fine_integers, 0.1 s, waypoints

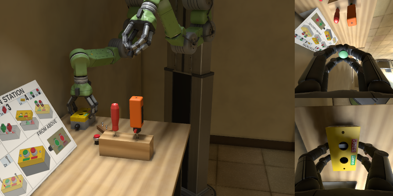R 557 -60 51, 1 0 -100, -54 84 0, 66, tips 18 -41 146, 18 41 146, -18 41 146, -18 -41 146. L 561 292 389, 62 16 -77, -28 96 -3, 0, tips 19 4 146, 18 -9 146, -18 -9 146, -18 6 146. Base. Camera 1309 1132 579, -66 -68 -31, -72 70 0
55693,-6037,5082,-8869,30064,34,6562,1843,-4112,14626,1842,4051,14625,-1842,4056,14626,-1842,-4112,14614,56131,29244,38937,-3637,24177,940,0,1932,417,14550,1842,-893,14575,-1842,-914,14582,-1842,625,14591,0,0,0

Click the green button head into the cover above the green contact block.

55632,-6050,4873,-9119,30069,-7,6835,1843,-4312,14626,1842,4251,14625,-1842,4256,14626,-1842,-4312,14614,56149,29263,38936,-3637,24184,940,0,1885,-312,14185,1842,249,14093,-1842,329,14016,-1842,-635,14025,-7,-38,13
